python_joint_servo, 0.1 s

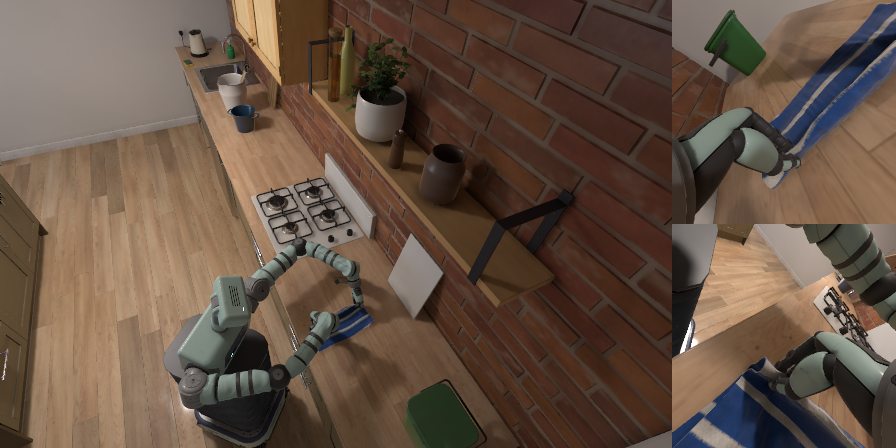R joints 107 -3 -64 52 145 -94 -37, 382 242 33, -1 1 -100, -75 66 1, 0, tips 13 30 104, 19 39 105, 3 37 105. L joints 44 90 -26 93 130 -71 -9, 533 404 34, 1 -1 -100, -75 66 -1, 0, tips 12 -28 105, 18 -39 104, 4 -38 105. Torso joints 175. Camera 697 -514 1590, -21 65 -73, 94 34 3
right.servo_j([1.867, -0.049, -1.120, 0.902, 2.532, -1.647, -0.649])
right.gripper.move(0.000)
right.move_thumb(0.013, 0.030, 0.104)
right.move_index(0.019, 0.039, 0.105)
right.move_middle(0.003, 0.037, 0.105)
left.servo_j([0.776, 1.577, -0.447, 1.625, 2.263, -1.247, -0.163])
left.gripper.move(0.000)
left.move_thumb(0.012, -0.028, 0.105)
left.move_index(0.018, -0.039, 0.104)
left.move_middle(0.004, -0.038, 0.105)
torso.move(0.175)

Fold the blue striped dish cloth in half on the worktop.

right.servo_j([1.866, -0.070, -1.167, 0.908, 2.527, -1.580, -0.673])
right.move_thumb(0.015, 0.049, 0.097)
right.move_index(0.015, 0.027, 0.099)
right.move_middle(0.005, 0.032, 0.101)
left.servo_j([0.680, 1.611, -0.417, 1.641, 2.286, -1.189, -0.232])
left.move_thumb(0.015, -0.051, 0.096)
left.move_index(0.016, -0.026, 0.098)
left.move_middle(0.004, -0.031, 0.101)
